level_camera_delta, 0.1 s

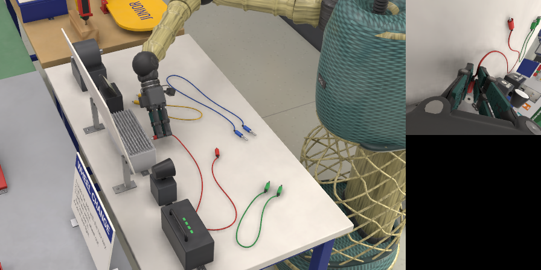R -112 1267 1425, 26 74 -62, 32 -67 -67, 12. Camera 1313, 1 67 74, 100 -2 0

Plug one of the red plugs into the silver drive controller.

R499499498500500500488
